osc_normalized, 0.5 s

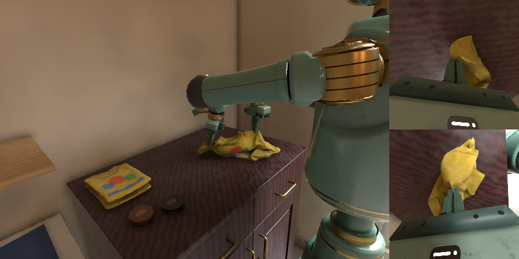R 435 -117 117, 7 -1 -100, -98 20 -7, 3. L 542 71 90, 25 3 -97, 44 -89 8, 4. Base. Camera -78 726 487, 69 -63 -35, -69 -72 -6

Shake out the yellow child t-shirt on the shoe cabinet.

[0.125, -0.021, 0.164, -0.023, -0.171, 0.100, 0.91, -0.070, 0.070, 0.218, -0.196, -0.081, 0.484, 0.90, 0.000, 0.000, 0.000]
